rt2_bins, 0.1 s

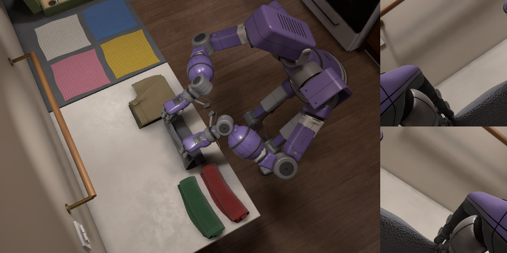R 621 -85 941, 36 2 -93, 93 -4 36, 0, tips 15 36 125, 21 52 126, 4 51 127, -13 48 122. L 627 75 939, 35 -5 -93, -93 3 -36, 0, tips 14 -37 124, 22 -52 126, 4 -49 126, -12 -47 122. Base. Camera 879 619 2415, -20 -39 -90, -89 46 0

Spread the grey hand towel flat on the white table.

0 120 128 129 128 126 128 255 128 128 128 128 128 128 128 128 128 128 128 128 121 128 129 128 126 128 255 128 128 128 128 128 128 128 128 128 128 128 128 128 128 128
